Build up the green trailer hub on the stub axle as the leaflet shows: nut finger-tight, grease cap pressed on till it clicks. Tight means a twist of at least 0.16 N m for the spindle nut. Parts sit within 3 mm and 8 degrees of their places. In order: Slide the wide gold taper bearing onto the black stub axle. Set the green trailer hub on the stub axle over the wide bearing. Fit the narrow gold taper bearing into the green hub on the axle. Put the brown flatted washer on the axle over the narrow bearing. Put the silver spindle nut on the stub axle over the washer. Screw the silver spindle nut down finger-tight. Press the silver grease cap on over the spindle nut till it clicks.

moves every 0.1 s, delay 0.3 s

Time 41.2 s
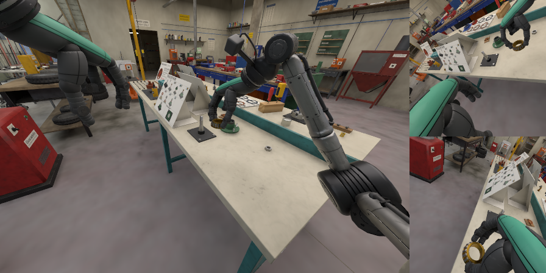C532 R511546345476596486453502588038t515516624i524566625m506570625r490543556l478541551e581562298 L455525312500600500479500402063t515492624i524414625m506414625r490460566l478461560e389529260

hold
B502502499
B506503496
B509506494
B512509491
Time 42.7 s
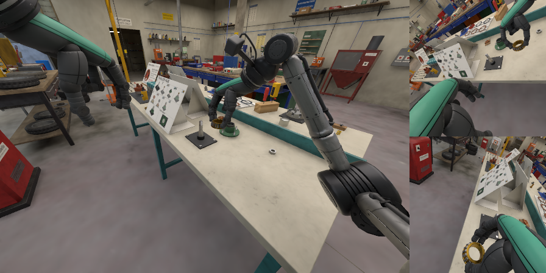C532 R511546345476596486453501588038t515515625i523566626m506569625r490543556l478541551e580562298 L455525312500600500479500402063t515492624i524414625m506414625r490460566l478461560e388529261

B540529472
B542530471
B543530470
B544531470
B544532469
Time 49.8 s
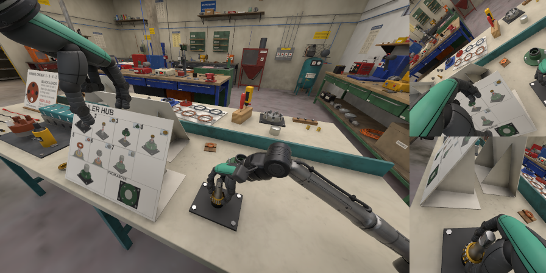C532 R512597317478596483439500579038t515515625i523566626m506569624r490543556l478541551e606581266 L455525311500600500479500402063t515492624i524414625m506414625r490460566l478461560e388529261

hold
R500500500t501515498i499493498m500494499
R500499500t500505500i500498500m500498500 Le498495496
Rt500499500i500501500m500501500
R500498500t500499500i500501500m500501500 Le497493494
Rt500499500i500502500m500502500
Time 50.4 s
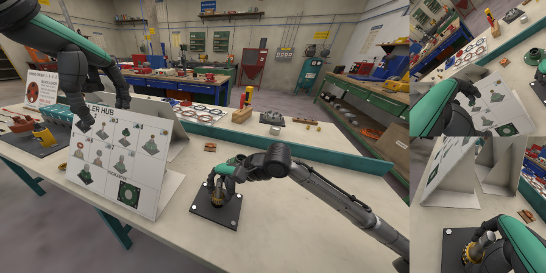C532 R512597317479596483439500579038t515515625i523566626m506569624r490543556l478541551e605581266 L455525312500600500479500402063t515492624i524414625m506414625r490460566l478461560e388529261

R500497500t500498500i500503500m500503500
R500491500t500495500i500507500m500506500r500499501l500499501
R500482500t500492499i500516499m500511500r500500503 L501500501
R500469500501500499500t500496500m500510501r500498506l500499504 L508500504500501500500
R500458499502500498500t501500500i500509500r500499503l501499503 L517501509500503500500
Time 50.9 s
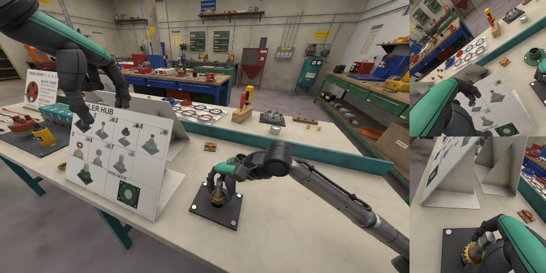C532 R512595317479596483439500579044t515512625i524569626m506572625r490543556l478541551e605581267 L455525311500600500479500402063t515492624i524414625m506414625r490460566l478461560e387526258

R500450499503500497500t500503500r500497504l501499506 L528503516500507500500
R502448501503500497500m500501500r500498504 L537505522500510500500
R510451509502502496500 L542508525500512500500
R521458518502504496500t500501500l501500502 L544511526500514500500
R531468525502505497500r500501501 L545515526500514500500
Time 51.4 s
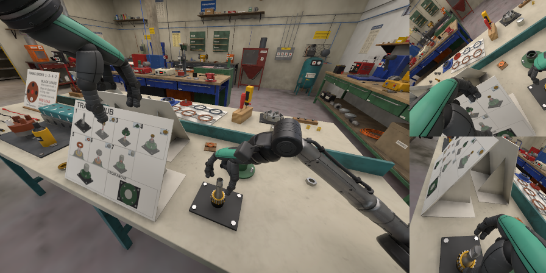C532 R512579317481597486439500579061t515508625i524584626m506583625r490541561l478539555e602577275 L462525315500600500474500403063t515492624i524414625m506414625r490460566l478461560e391526263

R537476529502506497500r500501501 L545519525501513500500
R541482530502507496500 L543525522501510499500e525507518
R543485530503508496500 L540530520501508499500
R544487528502508496500 L538533519
R545488526502509496500 L538535518501502500500
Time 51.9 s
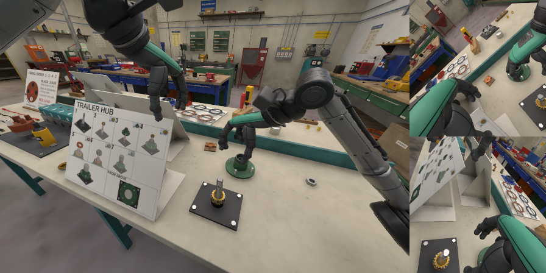C532 R523560327486599490445500583059t515510624i524584626m507584625r490540565l479539559e602567282 L484532327499600499453499412063t515492624i524414625m506414625r490460566l478461560e405527277

R547487523502510496500 L538535518
R548487520502511496500 L538534519
R548487519502513496500 L538532520
R547487520502515496500 L539531521e534507510
R541488520502514495500 L540530521e536506508
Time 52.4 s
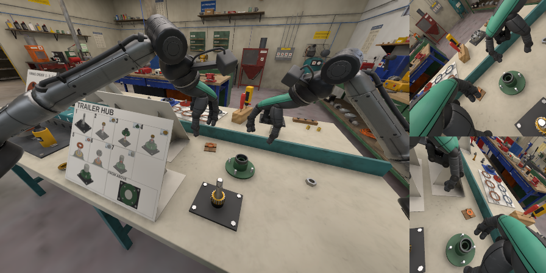C532 R546553341492600496458501591059t515510624i524584626m507584625r490540566l479539559e608561279 L504549337500600500447499416063t515492624i524414625m506414625r490460566l478461560e419533284

R534490519501511495500 L540530522
R524492514501508497500 L539530522501501499500
R516495510501505498500 L537531521e539500503
R508497505 L532529519e534492500
L525525516e529495499
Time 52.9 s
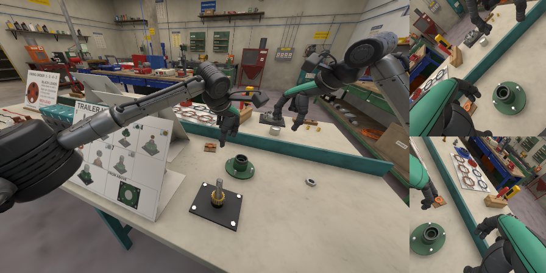C532 R568548351498600499479500598059t515510624i524584626m507584625r490540566l479539559e611555277 L524565348500600499447499416063t515492624i524414625m506414625r490460566l478461560e437537289

L516520510501501499500e520503499
L508517505
L503509503
hold
L500499500
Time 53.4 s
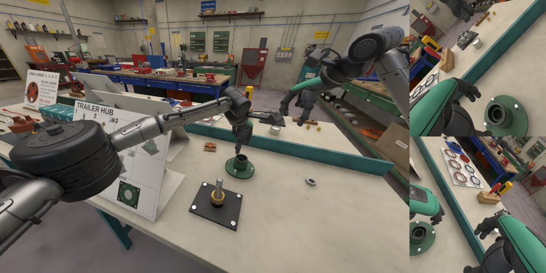C532 R573546354500600500483500599059t515510624i524584626m507584625r490540566l479539559e611554277 L539579356500600499445499416063t515492624i524414625m506414625r490460566l478461560e453537289

hold
hold
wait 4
L503508498
L505518497
L505525497500500501500
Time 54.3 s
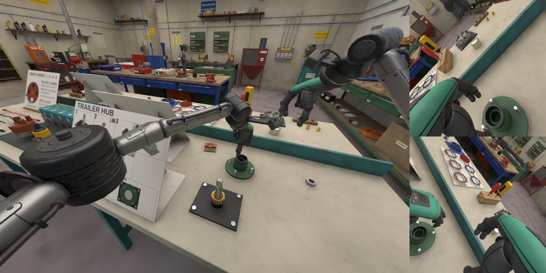C532 R573546354500600500483500599059t515510624i524584626m507584625r490540566l479539559e611554277 L540581356500600500445500417063t515492624i524414625m506414625r490460566l478461560e454538289

L503526499
L501524499
L500521499
L500515500
L500511500
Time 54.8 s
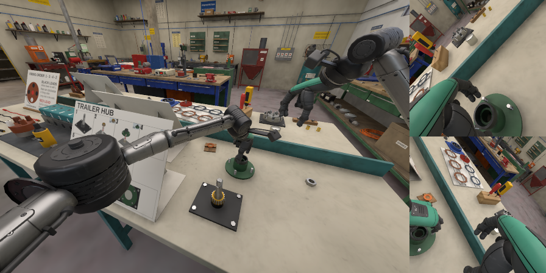C532 R573546354500600500483500599059t515510624i524584626m507584625r490540566l479539559e611554277 L542591356499600500445500417063t515492624i524414625m506414625r490460566l478461560e456542289

hold
L500502499
hold
L499500500
Lt500497500i500503500m500503500
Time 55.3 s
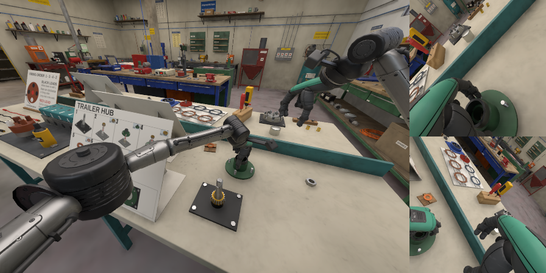C532 R573546354500600500483500599059t515510624i524584626m507584625r490540566l479539559e611554277 L542597355500600500445500417063t515492624i524414625m506414625r490460566l478461560e456546289

Lt500495500i500505500m500505500
Lt500495500i500505500m500505500
Lt500495500i500505500m500505500
Lt500501500i500505500m500505500
Li500505500m500501500
Lt500491499i500503500m500504499r500500499l501500499
